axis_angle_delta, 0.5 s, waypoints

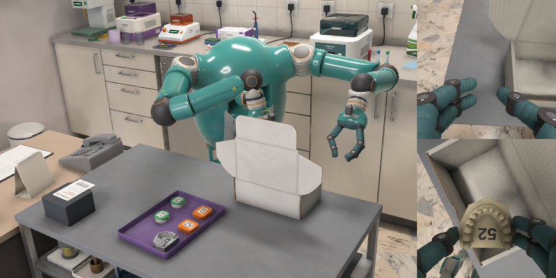R 506 -35 148, 23 13 -96, 37 -93 -4, 62, tips 0 -40 145, 12 39 146, -12 39 146. L 626 168 164, 48 -47 -74, -69 -72 0, 24, tips 0 21 146, 12 -20 147, -12 -20 147. Base. Camera 1892 -422 853, -90 13 -41, 17 98 -7

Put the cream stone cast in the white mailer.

right position: 9.8 5.5 -2.9; rotation: -0.79 0.49 0.37 6.9; gripper: 4.7; thumb: 0.0 1.7 -0.3; index: 0.0 -1.4 -0.2; middle: 0.0 -1.4 -0.2
left position: 0.0 0.0 0.0; rotation: -0.87 0.19 -0.46 0.1; gripper: 2.4; thumb: 0.0 0.0 0.0; index: 0.0 0.1 0.0; middle: 0.0 0.0 0.0
